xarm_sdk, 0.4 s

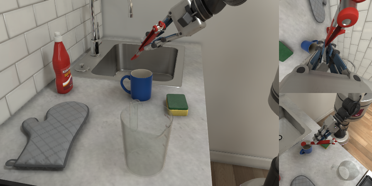R 528 -323 237, 46 -64 -62, 11 -65 75, 11. Camera 955 242 459, -50 -72 -49, -83 56 2
arm.set_servo_cartesian([527.6, -322.7, 237.1, 129.4, -13.2, 24.9])
arm.set_gripper_position(80)

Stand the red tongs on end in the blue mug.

arm.set_servo_cartesian([504.6, -345.3, 256.4, 143.8, -38.0, -7.7])
arm.set_gripper_position(3)
